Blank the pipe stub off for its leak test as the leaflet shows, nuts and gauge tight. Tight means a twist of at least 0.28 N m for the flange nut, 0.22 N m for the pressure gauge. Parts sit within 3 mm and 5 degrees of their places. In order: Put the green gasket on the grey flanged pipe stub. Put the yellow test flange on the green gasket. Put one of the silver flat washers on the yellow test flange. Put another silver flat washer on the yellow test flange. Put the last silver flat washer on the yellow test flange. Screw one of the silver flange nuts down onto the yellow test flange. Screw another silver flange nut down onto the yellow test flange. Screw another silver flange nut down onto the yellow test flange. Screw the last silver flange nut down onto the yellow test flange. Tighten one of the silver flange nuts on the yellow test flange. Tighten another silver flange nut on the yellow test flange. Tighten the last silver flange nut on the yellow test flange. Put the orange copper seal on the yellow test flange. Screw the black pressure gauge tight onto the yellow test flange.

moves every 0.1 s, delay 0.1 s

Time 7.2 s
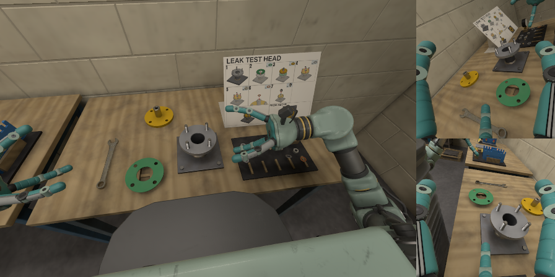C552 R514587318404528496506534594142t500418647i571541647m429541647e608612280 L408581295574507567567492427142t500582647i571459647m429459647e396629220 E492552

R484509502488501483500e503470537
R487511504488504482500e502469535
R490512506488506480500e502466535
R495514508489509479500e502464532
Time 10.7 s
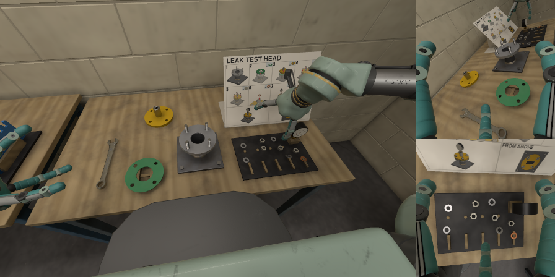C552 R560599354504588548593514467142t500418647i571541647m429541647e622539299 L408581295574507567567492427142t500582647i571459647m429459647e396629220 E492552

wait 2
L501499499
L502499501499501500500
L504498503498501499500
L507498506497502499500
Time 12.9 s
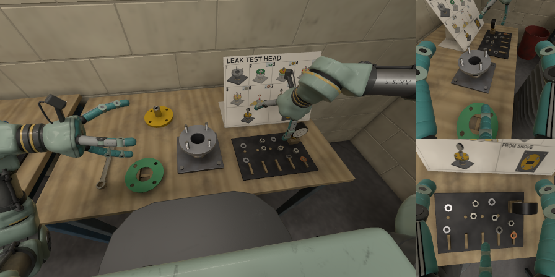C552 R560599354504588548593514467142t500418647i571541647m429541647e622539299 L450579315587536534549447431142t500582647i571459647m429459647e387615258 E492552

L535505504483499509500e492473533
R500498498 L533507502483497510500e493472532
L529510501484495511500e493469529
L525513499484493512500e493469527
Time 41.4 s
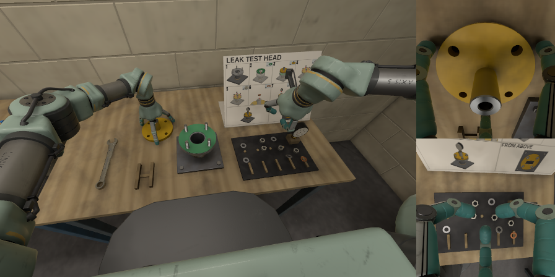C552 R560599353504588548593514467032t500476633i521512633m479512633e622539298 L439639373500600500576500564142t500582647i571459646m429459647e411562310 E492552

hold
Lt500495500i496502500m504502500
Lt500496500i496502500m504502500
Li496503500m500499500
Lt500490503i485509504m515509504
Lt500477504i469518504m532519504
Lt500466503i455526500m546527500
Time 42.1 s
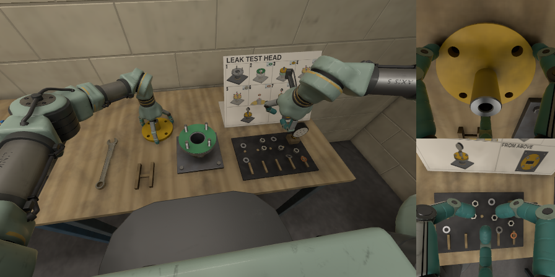C552 R560599353504588548593514467032t500476633i521512633m479512633e622539298 L438639373500600500576500565133t500575647i564463647m435463647e411562310 E492552

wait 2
L500496498
L500492498
L500488498
L500484499m543526500
L500484499t500468503i457524500
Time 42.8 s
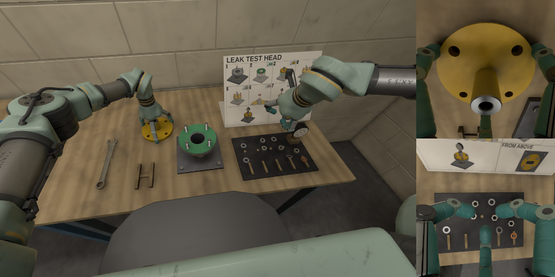C552 R560599353504588548593514467032t500476633i521512633m479512633e623539297 L439639372500600499576500565133t500575648i564463647m436463648e410561309 E492552

L500485499
Li458524500m543524500
L500485498
hold
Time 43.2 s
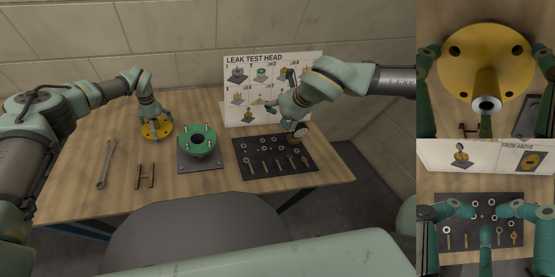C552 R560599353504588548593514467032t500476633i521512633m479512633e623539297 L439637373500600500576500565133t500575648i564463647m435463648e410560310 E492552

hold
L500484498
L501476497
L506462494
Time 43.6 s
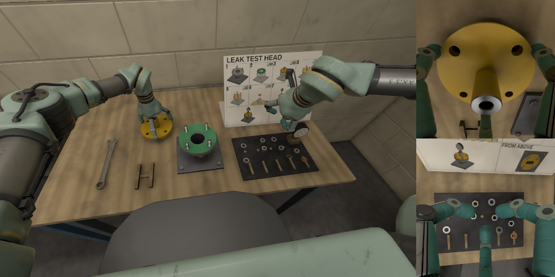C552 R560599353504588548593514467032t500476633i521512633m479512633e623539297 L439634373500600499576500564133t500575648i564463647m436463648e409558309 E492552

L513454489
L522448484
L528446480
L531446478
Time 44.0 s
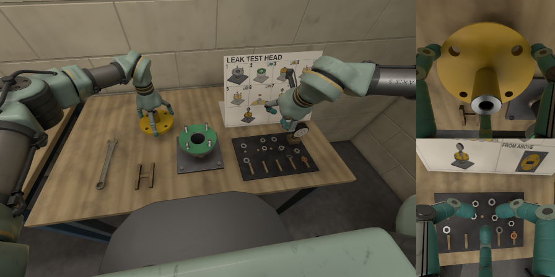C552 R560599353504588548593514467032t500476633i521512633m479512633e623539297 L444620369500600500576500564133t500575648i564463647m436463648e408548309 E492552

L532447478500501500500
L533450477
L536454476500501500500
L540462473500501500500
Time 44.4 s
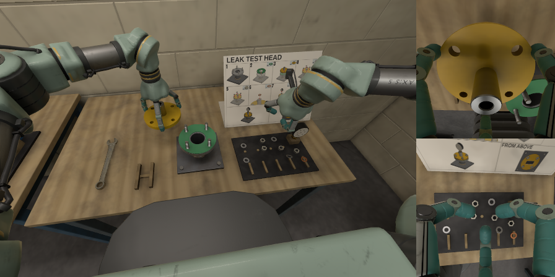C552 R560599353504588548593514467032t500476633i521512633m479512633e622539297 L456604362500600500577500564133t500575648i564463647m436463648e409538309 E492552

L544471470
L547481467500502500500e521498507
L548489467e523504508
L547494468e526506509
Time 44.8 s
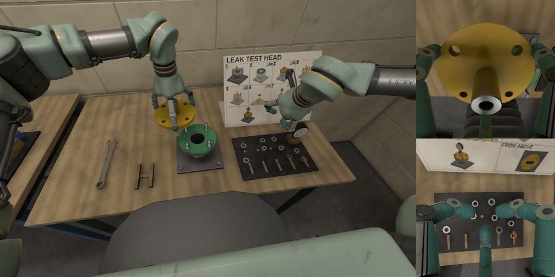C552 R560599353504588548593514467032t500476633i521512633m479512633e622539297 L472596352499600500578500562133t500575648i564463647m436463648e416535311 E492552

L543498471500501499500e527503508
L530506479e519507506
L515513488e512512505
L503511495e505511503
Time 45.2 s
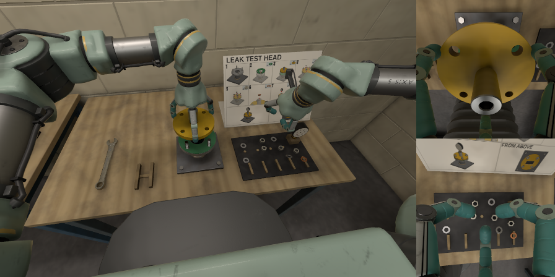C552 R560599353504588548593514467032t500476633i521512633m479512633e622538298 L487599343500600500579500561133t500575648i564463648m435463648e422538314 E492552

Le502503501
hold
hold
hold
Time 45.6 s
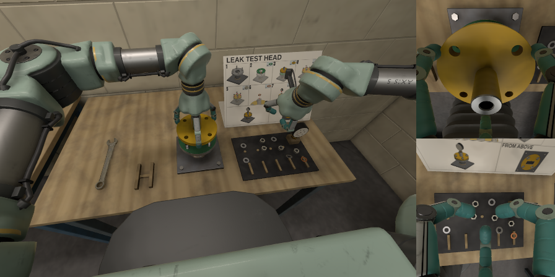C552 R560599353504588548593514467032t500476633i521512633m479512633e622539297 L487603343500600500579500562133t500575648i564463647m436463648e423540313 E492552

Lt500467503i457525500m544525500
hold
L499495498
L498497498i456525499
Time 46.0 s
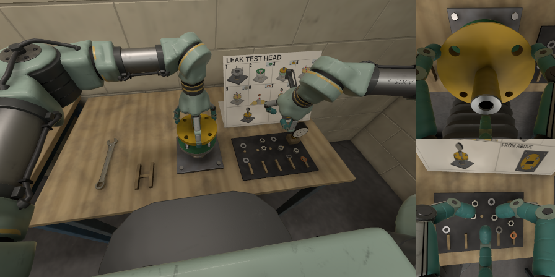C552 R560599353504588548593514467032t500476633i521512633m479512633e622539297 L487603343500600500579500562133t500575648i564463648m436463648e423540314 E492552

L498499498500501500500
L498498498
L499497498
L499497498
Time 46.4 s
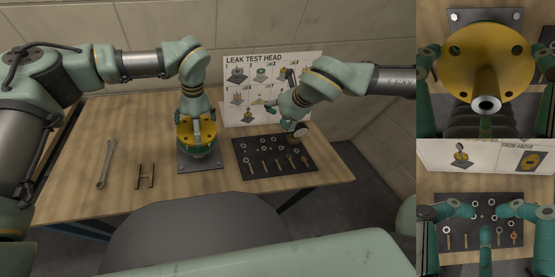C552 R560599353504588548593514467032t500476633i521512633m479512633e622539297 L487605343500600500579500561133t500575648i564463648m436463648e422541314 E492552

L499498498
L499499498
L499499498
L499499498
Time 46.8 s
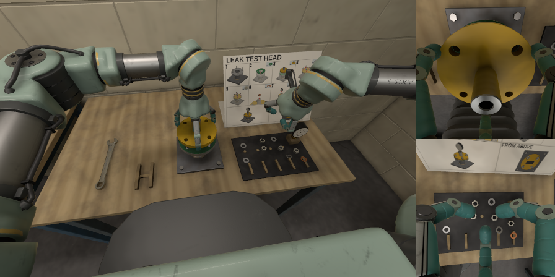C552 R560599353504588548593514467032t500476633i521512633m479512633e622539297 L487607343500600500579500561133t500575648i564463648m436463648e422543314 E492552

L499499498
L499500498
L499500498
L499500498
